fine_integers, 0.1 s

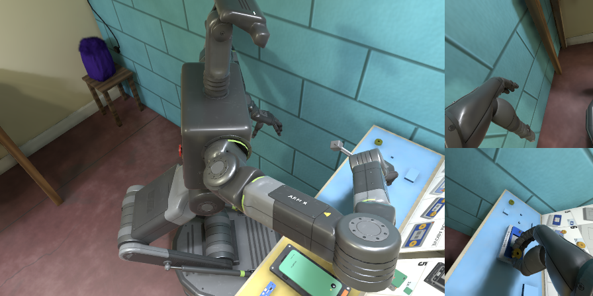R 459 -143 847, -1 0 -100, 83 56 -1, 15, tips 14 31 124, 25 61 125, 6 62 125, -10 43 55, -22 42 51. L 238 325 610, 0 0 -100, -100 0 0, 96, tips 15 12 123, 21 -106 124, 4 -106 125, -13 -107 122, -28 -104 102. Base. Camera 51 -672 1688, -1 66 -75, 99 -8 -9
45874,-14345,84681,-14649,-27744,93,1543,1414,3090,12365,2486,6054,12531,607,6212,12517,-976,4314,5547,-2202,4202,5078,23782,32452,61023,22203,-22183,5,9600,1501,1202,12307,2111,-10568,12423,398,-10622,12529,-1256,-10688,12155,-2816,-10437,10222,0,0,0

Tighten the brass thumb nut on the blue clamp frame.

45984,-14476,84618,-20301,-23908,88,71,1648,4810,11791,2257,5092,12209,560,5272,12169,-986,4343,5530,-2154,4150,5144,23803,32487,61052,22208,-22183,20,9600,1502,1198,12309,2111,-10565,12424,398,-10618,12530,-1256,-10691,12154,-2816,-10435,10223,-15,-7,0
